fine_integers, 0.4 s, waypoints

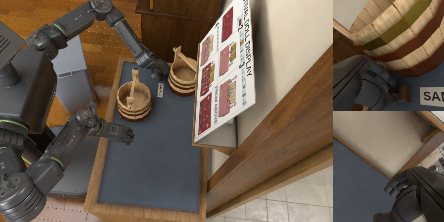R 434 -90 237, 10 12 -99, 99 -1 10, 40, tips 13 13 105, 18 65 105, 4 65 106, -11 66 102, -23 67 92. L 556 349 42, 0 1 -100, -81 -59 0, 9, tips 13 -29 104, 20 -50 105, 6 -50 105, -8 -34 55, -18 -33 49. Base. Camera 571 -463 1183, 2 46 -89, 99 8 6
43385,-9042,23702,-22071,-22045,-2459,3965,1270,1306,10476,1791,6531,10525,366,6530,10578,-1051,6609,10184,-2350,6749,9199,55589,34859,4154,-27941,14251,50,902,1254,-2855,10425,1964,-5007,10526,552,-5027,10520,-814,-3358,5511,-1764,-3305,4924,0,0,0

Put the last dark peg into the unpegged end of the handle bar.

43390,-9052,23700,-22074,-22047,-2456,3928,1287,1330,10468,1788,6538,10523,369,6537,10574,-1047,6623,10184,-2344,6768,9197,55552,34849,4568,-27940,14250,52,0,1352,-3251,10338,1964,-4673,10433,552,-4807,10428,-860,-3371,5193,-1764,-3305,4824,-21,6,0
